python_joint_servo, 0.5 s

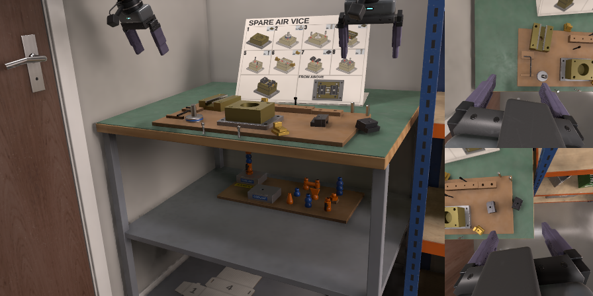R joints -53 15 12 121 -25 -42 21, 196 -319 214, 38 6 -92, 15 -99 0, 94. L joints -54 19 3 122 -15 -43 20, 197 289 216, 39 -6 -92, -15 -99 0, 94. Torso joints 745. Base. Camera -798 -549 341, 80 50 -32, 51 -86 -6
right.servo_j([-0.924, 0.259, 0.207, 2.107, -0.443, -0.728, 0.372])
right.gripper.move(0.094)
left.servo_j([-0.934, 0.326, 0.059, 2.135, -0.267, -0.755, 0.355])
left.gripper.move(0.094)
torso.move(0.745)
base.move(0.000, 0.000, 0.000)

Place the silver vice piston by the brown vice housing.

right.servo_j([-0.930, 0.260, 0.213, 2.121, -0.451, -0.734, 0.382])
left.servo_j([-0.941, 0.328, 0.064, 2.149, -0.273, -0.761, 0.362])
torso.move(0.729)
